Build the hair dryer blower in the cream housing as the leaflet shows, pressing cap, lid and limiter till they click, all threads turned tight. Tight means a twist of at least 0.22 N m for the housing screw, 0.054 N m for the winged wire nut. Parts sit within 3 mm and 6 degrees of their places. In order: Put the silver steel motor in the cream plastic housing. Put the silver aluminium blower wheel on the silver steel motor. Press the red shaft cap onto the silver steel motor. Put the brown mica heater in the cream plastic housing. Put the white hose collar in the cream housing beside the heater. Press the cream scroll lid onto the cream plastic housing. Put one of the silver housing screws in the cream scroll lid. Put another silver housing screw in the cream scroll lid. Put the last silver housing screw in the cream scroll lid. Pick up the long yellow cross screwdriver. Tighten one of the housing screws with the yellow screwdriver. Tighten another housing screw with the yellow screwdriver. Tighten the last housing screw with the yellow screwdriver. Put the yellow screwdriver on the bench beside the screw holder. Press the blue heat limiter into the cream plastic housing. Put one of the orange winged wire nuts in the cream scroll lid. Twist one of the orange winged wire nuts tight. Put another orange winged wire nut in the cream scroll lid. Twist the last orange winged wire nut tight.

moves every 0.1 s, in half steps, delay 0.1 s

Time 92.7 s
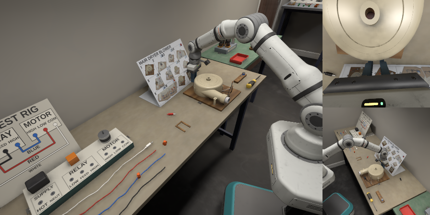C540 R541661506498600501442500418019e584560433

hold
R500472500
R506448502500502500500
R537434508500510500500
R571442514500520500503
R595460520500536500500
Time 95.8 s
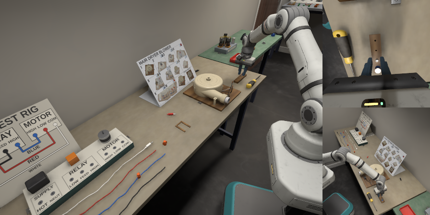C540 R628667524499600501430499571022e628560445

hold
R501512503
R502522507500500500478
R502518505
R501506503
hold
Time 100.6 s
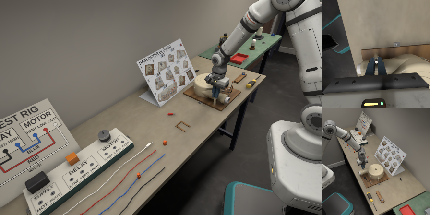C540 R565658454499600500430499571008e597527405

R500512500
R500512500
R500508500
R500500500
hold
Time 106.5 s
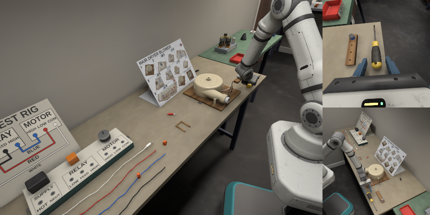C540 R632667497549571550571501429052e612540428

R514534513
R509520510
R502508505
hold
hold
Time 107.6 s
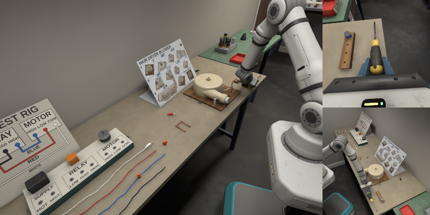C540 R634673499549571550571501429033e612546434

hold
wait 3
R500482500
R500460500
R497428501501502503500
R494408500499504508500
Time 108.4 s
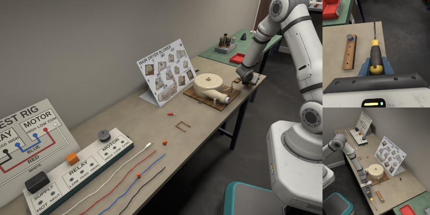C540 R634668499549571550571501429033e613543432

R485408499494514523500
R480420497490524537500
R473432499489528545500
R468440500490528547500
R465442499490528549500
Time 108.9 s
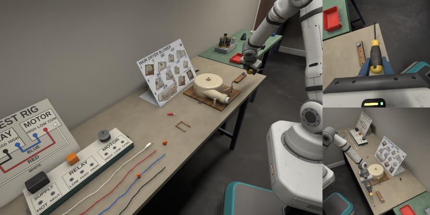C540 R629647499535586538556514418033e618528416

R460442501489528551500
R453442503488530553500
R446442505488530555500
R439444507488530555500
R434446507488530555500
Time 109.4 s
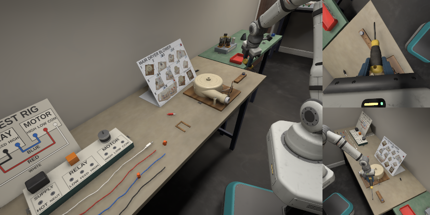C540 R618632500500597525523524406033e624523409

R432448508488532555500
R430450508487532557500
R427452509487532557500
R427454511488532555500
R423458514486530552500
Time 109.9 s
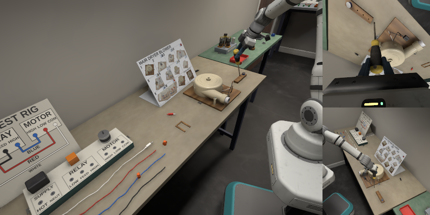C540 R600618502459589521485516402033e626522408

R419462515488528549500
R426478513491522539500
R444506509495512521500
R469524504497504509500
R487520502
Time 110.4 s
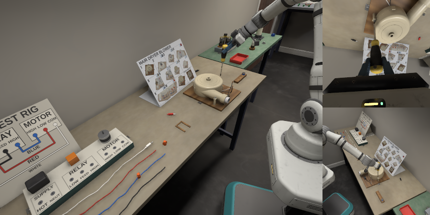C540 R583613505437574524465501406033e625523410

hold
hold
hold
R497506503499500497505
R494514506
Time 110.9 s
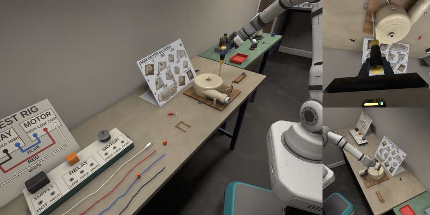C540 R582615505437574524464500407033e624524411

R494516506
R499512504499500497500
R503506499496500488500
R503504499493500478500
R503504499488500466500
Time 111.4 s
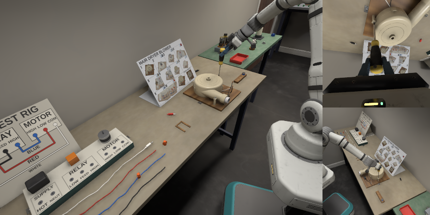C540 R581618506441578522464500407033e623526413

R504506499485500457500
R504504499483500450500
R504504499483500450500
R506502502485500451500
R506500500484500454505
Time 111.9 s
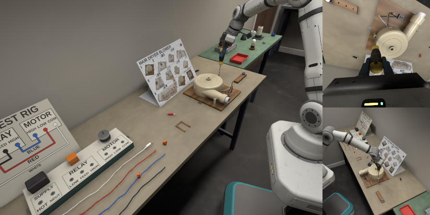C540 R582619506475596509465500406032e616528415

R506498500488502462500
R506498502493500472500
R504498499497500484500
hold
hold
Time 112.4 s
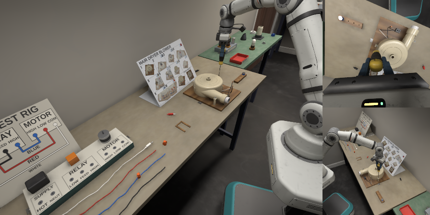C540 R582619506499600500464500407032e609533420

hold
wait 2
R500502500501500498490
R500506500501504498500
R500506500500524500500
R500504500500548500500
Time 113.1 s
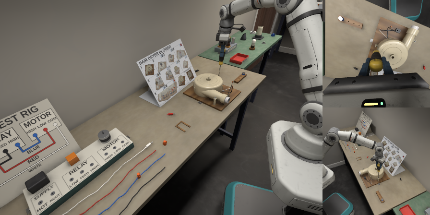C540 R582619506499600500463500407031e609533420

R501504498500580500500
R501504498501604498500
R501504498500616500500
R501504498500620500500
R499504497500620500500
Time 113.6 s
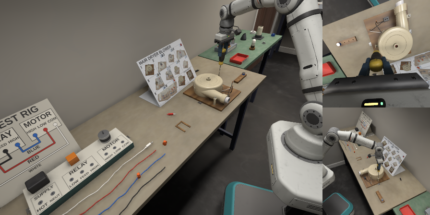C540 R582619505499600501411500455031e609533420

R498504499500620500500
R498504499500620500500
R498504499500620500500
R498504499500618500500
R498504499499618502500
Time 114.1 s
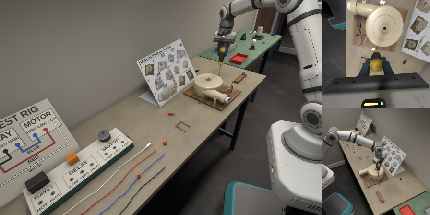C540 R582619505500600500418499557031e609533420

R497504501499620502500
R496504501500620500500
R496504501500620500500
R497504501499614502500
R499504502501588503500
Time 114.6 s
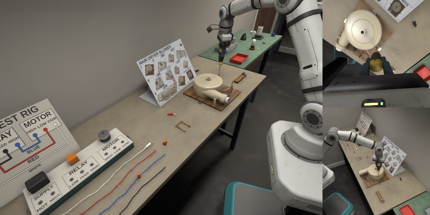C540 R582619505500600500510500600031e609533420

R497504501500560500500
R500500500500496500500
hold
hold
hold
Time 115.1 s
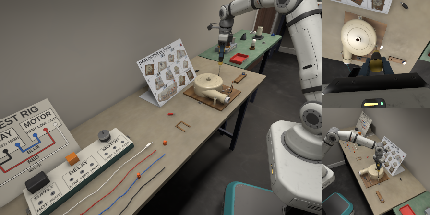C540 R582619505499600500541500591031e609533420

hold
R497494501
R496490499500490500500
R498490499502450501500
R501496498502404501500
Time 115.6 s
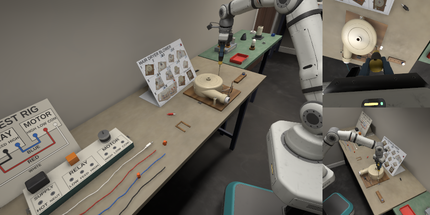C540 R581618505499600500535500594031e609533420

R503498499500382500500
R503500499500378500500
R502500501500376500500
R502500501500376500500
R502498501500376500500
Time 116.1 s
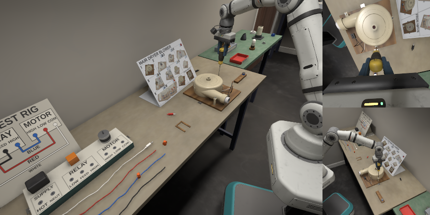C540 R582618505499600500435499576031e609532419

R502498501500376500500
R502498501502376501500
R502500501502376501500
R502500501500376500500
R499500502501376498500
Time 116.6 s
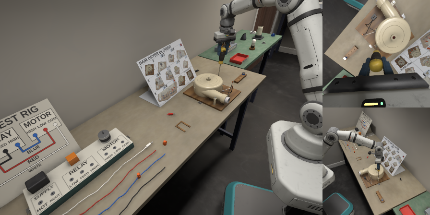C540 R582618505499600501403499475031e609532419

R499500502501376498500
R499498502500376500500
R499498502500376500500
R499500502502374501500
R498500499502374501500
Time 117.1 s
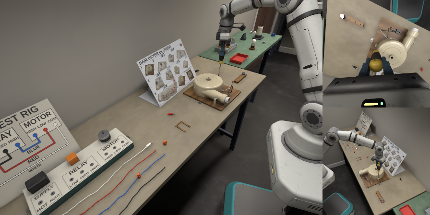C540 R582618506499600500480500402031e609533420

R498498499500380500500
R500498500500398500500
R499500502500422500500
R500498500500456500500
R500498500500484500500
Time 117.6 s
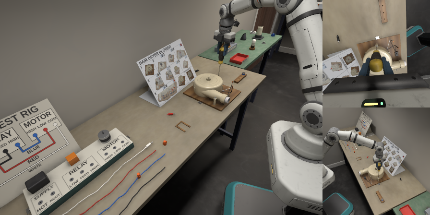C540 R582618506499600500564501423031e609533420

hold
hold
R501500498500498500500
hold
hold
hold
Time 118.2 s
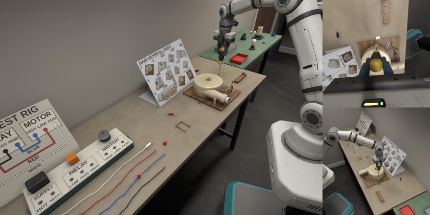C540 R582618506499600500567501426031e609533420

R501506498
R501512498502506501500
R500510500500526500500
R500506500500554500500
R500506500500586500500
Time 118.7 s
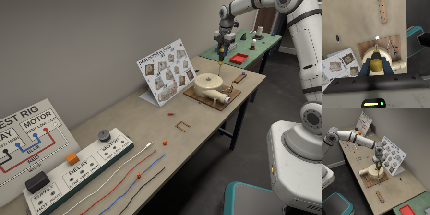C540 R582619505499600501557501418031e609533420

R501506498500610500500
R500506500500622500500
R500506500498626499500
R501506498500626500500
R501506498499626502500
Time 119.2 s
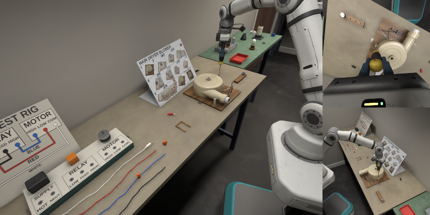C540 R582619505500600501461501408031e609533420

R501506498499626502500
R498504499497624501500
R499504497497624501500
R499504497499624502500
R499504497499626502500
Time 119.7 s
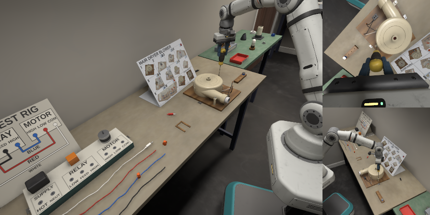C540 R582619505500600501400500495031e609533420

R496504499497626501500
R496504501497626501500
R496504499499624502500
R498504499499624502500
R497504501499624502500
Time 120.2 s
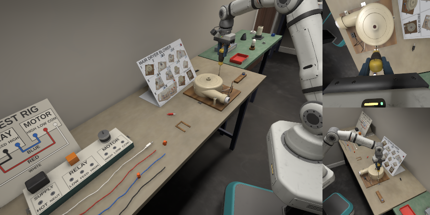C540 R582619505500600501452499588031e609533420

R497504501499626502500
R496504501499626502500
R497504501501624503500
R497504501499616502500
R497498501499576502500
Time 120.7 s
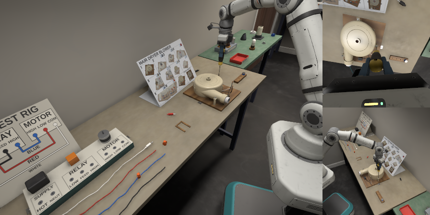C540 R582619505499600500557500582031e609533420

R498490499500522500500
R498490499502456501500
R501492498501406503500
R503498499500382500500
R500500500500376500500
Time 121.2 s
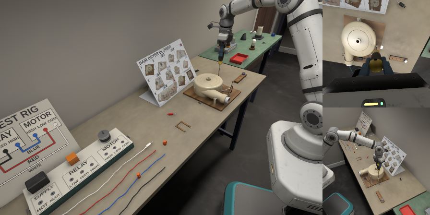C540 R582618505499600501538500592031e609532419

R501500498500376500500
R503498499500376500500
R503498499500376500500
R502498501500376500500
R502500501500376500500
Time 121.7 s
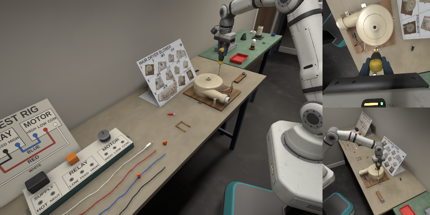C540 R582618505499600500434499575031e609532419

R502500501500376500500
R502500501500376500500
R500498500500376500500
R500500500502376501500
R500500500502376501500
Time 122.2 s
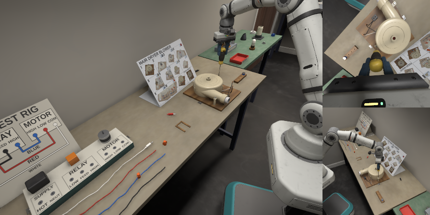C540 R582618505499600500404499473031e609533420

R501498503501376498500
R501498503501376498500
R499500502500376500500
R500500500500376500500
R500498500500374500500
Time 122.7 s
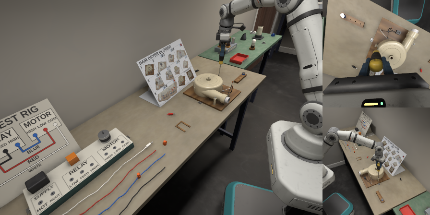C540 R582618505499600501482500402031e609533420

R497500501502378501500
R497500501502400501500
R500498500500426500500
R500498500500458500500
hold
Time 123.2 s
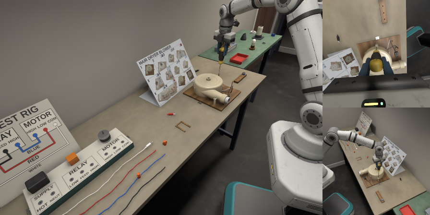C540 R582618505499600501564501424031e609533420

hold
hold
hold
R501500498
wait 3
R500506500
R500512500500504500500
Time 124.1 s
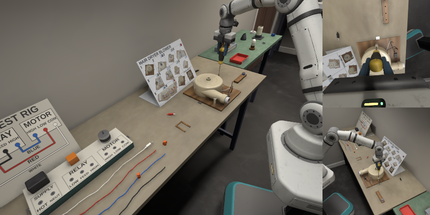C540 R582618505499600501566501425031e609533420

R500512500498526499500
R500506500500554500500
R500504500500586500500
R500506500500610500500
R502506501499622502500
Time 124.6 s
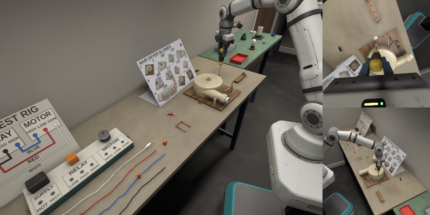C540 R582619505499600501526501404031e609533420

R502506501499624502500
R500506500499626502500
R498506499500626500500
R499506497500626500500
R501506498499626502500
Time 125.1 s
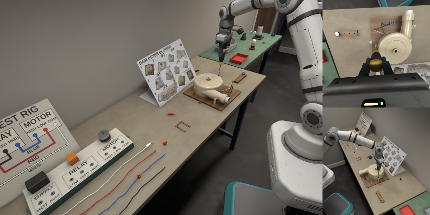C540 R582619505500600501425501434031e609533420

R500506500499626502500
R498506499499626502500
R498506499499626502500
R498506499499624502500
R498506499499624502500
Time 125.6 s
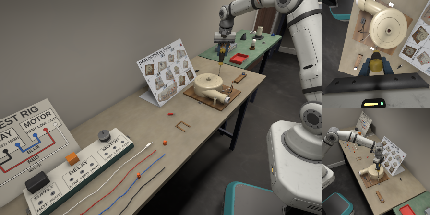C540 R582619505500600501408499539031e609533420

R498506499499626502500
R496506499499626502500
R497506501499626502500
R497506501499626502500
R497506501500626500500
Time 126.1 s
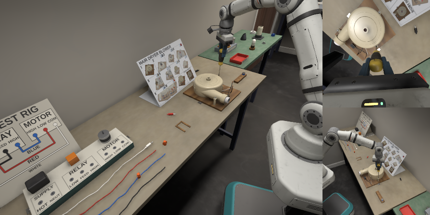C540 R582619505500600500495500600031e609533420

R497506501500626500500
R497504501500618500500
R499498502502576501500
R500490500502522501500
R500490500502456501500
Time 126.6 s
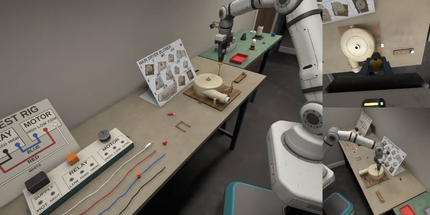C540 R582619505500600500574500567031e608533420

R500492500502406501500
R501498498500382500500
R501500498498376499500
R501500498500376500500
R502498501500376500500
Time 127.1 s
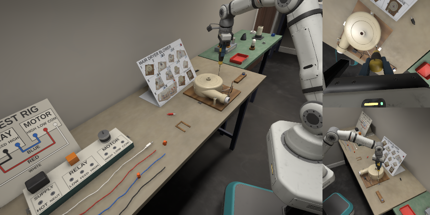C540 R582618505499600501494499600031e609532419

R502498501500376500500
R502500501500376500500
R502500501500376500500
R502498501500376500500
R502498501500376500500
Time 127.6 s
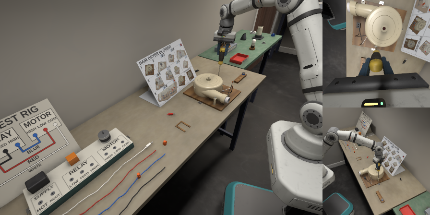C540 R582618505499600501408499539031e609532419

R502500501501376498500
R500500500501376498500
R500500500500376500500
R499500502500376500500
R499500502500376500500
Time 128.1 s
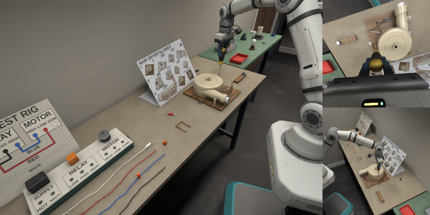C540 R582618505499600500425500434031e609533420

R500498500500376500500
R500498500500376500500
R500498500502376501500
R497500501502380501500
R498500499500398500500
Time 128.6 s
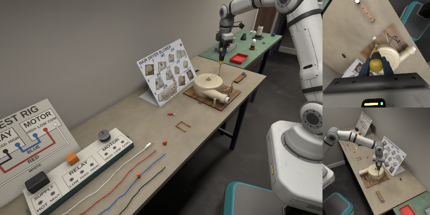C540 R582618505499600501526501403031e609533420

R500500500500424500500
R500500500500458500500
R500498500
hold
hold
